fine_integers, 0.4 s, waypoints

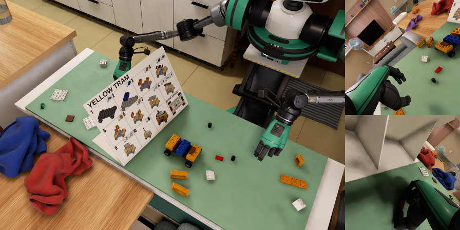R 487 -561 8, 1 0 -100, 95 31 0, 25, tips 16 19 106, 16 75 107, 6 43 74, -9 40 66, -21 39 60. L 578 139 146, 0 -1 -100, -100 6 0, 39, tips 15 -20 125, 24 -74 126, 6 -74 126, -10 -40 66, -21 -39 59. Base. Camera 1200 142 1017, -53 -33 -78, -53 85 0
48663,-56059,762,18467,25337,23,2475,1636,1912,10640,1639,7453,10704,626,4321,7445,-948,4048,6592,-2127,3868,5957,57819,13863,14553,21531,-22836,147,3937,1496,-1951,12470,2403,-7383,12559,612,-7393,12550,-967,-4019,6583,-2145,-3940,5949,0,0,0

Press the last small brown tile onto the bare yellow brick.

48651,-56064,751,18652,25261,-70,2090,1735,2311,10642,1739,6947,10759,619,4331,7359,-951,4034,6547,-2110,3867,5960,57854,13741,14511,21530,-22837,137,3906,1496,-2021,12389,2422,-7424,12515,608,-7392,12479,-979,-4067,6496,-2126,-3942,5960,4,-16,-1
